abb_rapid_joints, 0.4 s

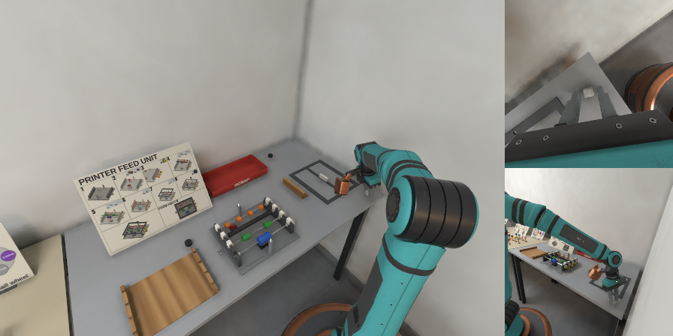R joints 66 2 114 -19 56 -107, 257 -584 30, -20 -24 -95, -78 63 0, 31. Camera 143 375 793, 51 -61 -61, -78 -63 -1
MoveAbsJ [65.7,2.4,114.5,-19.5,56.4,-106.7], vmax, fine, tool0;
g_MoveTo 30.7;

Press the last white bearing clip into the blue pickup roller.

MoveAbsJ [65.8,2.5,114.6,-19.5,56.1,-106.7], vmax, fine, tool0;
g_MoveTo 0.0;
